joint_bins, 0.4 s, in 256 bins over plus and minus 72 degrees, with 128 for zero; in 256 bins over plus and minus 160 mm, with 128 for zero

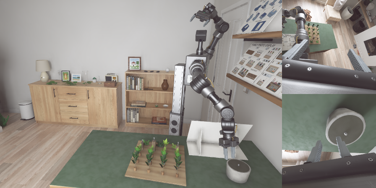R joints 58 81 -98 79 -40 -8 139, 372 -709 940, 18 -18 -97, 76 65 2, 40. L joints 154 -6 -39 77 -57 44 159, 29 -176 1772, -32 -74 -59, -93 13 35, 110. Torso joints 931. Base. Camera 248 -1785 1627, -39 87 -29, 91 41 1

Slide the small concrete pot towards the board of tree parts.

132 116 133 116 118 127 128 93 128 128 128 128 128 128 128 255 128 128 128 128
